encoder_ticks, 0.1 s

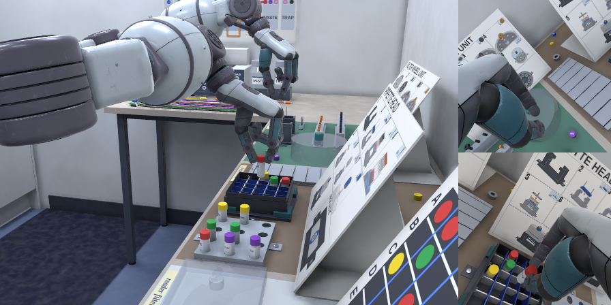R joints 136 -6 -90 82 60 -90 90, 744 333 116, 6 0 -100, 100 -4 6, 3, tips 21 41 153, 24 73 155, 9 55 79. L joints -18 100 70 80 103 -72 -16, 723 675 201, -1 0 -100, -97 25 1, 1, tips 21 -42 153, 24 -73 155, 9 -55 93. Torso joints 283. Camera 906 -564 407, -24 92 -30, 97 25 0
3597,1977,1024,2977,2727,1020,3070,3,21,41,153,24,73,155,9,55,79,1843,3180,2850,2953,3221,1234,1862,1,21,-42,153,24,-73,155,9,-55,93,283

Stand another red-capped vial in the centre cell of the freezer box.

3592,1976,1021,2977,2721,1024,3074,0,22,54,149,26,60,150,9,55,79,1842,3180,2849,2953,3222,1235,1862,1,21,-42,153,24,-73,155,9,-55,93,283
